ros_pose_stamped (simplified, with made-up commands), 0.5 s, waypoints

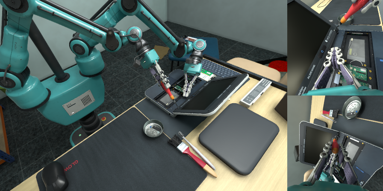R 511 323 145, 69 0 -72, -72 -7 -69, 20. L 566 421 51, 34 -75 -57, -91 -41 0, 0. Camera 876 -50 620, -58 40 -71, 65 75 -11
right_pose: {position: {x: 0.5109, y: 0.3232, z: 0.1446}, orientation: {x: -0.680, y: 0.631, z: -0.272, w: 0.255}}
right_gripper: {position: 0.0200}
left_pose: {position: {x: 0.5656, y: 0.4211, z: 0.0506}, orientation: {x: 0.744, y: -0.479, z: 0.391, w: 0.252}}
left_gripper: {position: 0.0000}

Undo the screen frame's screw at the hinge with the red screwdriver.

right_pose: {position: {x: 0.5133, y: 0.3228, z: 0.1469}, orientation: {x: -0.181, y: 0.911, z: -0.065, w: 0.364}}
right_gripper: {position: 0.0000}
left_pose: {position: {x: 0.5655, y: 0.4208, z: 0.0481}, orientation: {x: 0.745, y: -0.480, z: 0.388, w: 0.251}}
left_gripper: {position: 0.0001}
